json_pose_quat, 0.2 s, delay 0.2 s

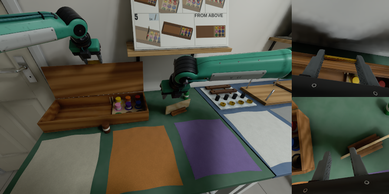R 573 -224 126, 51 -2 -86, -5 -100 0, 36. L 763 117 261, 59 -4 -81, -6 -100 0, 60. Base. Head -12 36. Camera 141 -19 462, 79 -17 -59, -21 -98 0
{"right": {"position": [0.573, -0.224, 0.126], "rotation": [0.005, 0.965, -0.025, 0.262], "gripper": 0.036}, "left": {"position": [0.763, 0.117, 0.261], "rotation": [0.010, 0.950, -0.027, 0.310], "gripper": 0.060}, "base": [0.000, 0.000, 0.000], "head": [-0.208, 0.627]}

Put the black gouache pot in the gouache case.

{"right": {"rotation": [0.006, 0.965, -0.024, 0.262]}, "left": {"position": [0.719, 0.120, 0.263], "rotation": [0.012, 0.944, -0.027, 0.328], "gripper": 0.057}, "head": [-0.206, 0.628]}
